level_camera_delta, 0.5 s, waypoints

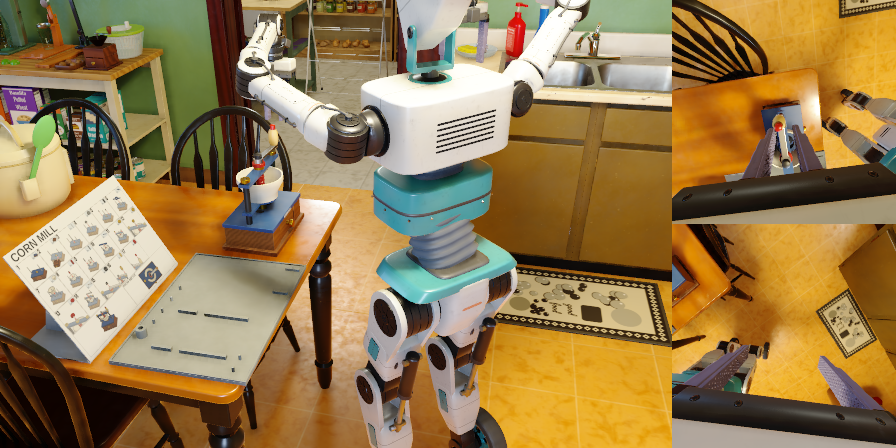R 359 517 1883, 0 100 0, 86 0 51, 128. L -197 637 1797, -1 100 -5, 96 0 -28, 32. Base. Camera 1732, -1 49 87, 100 3 0

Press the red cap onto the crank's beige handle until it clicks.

R500500500 L578474429505500498548 B500500500
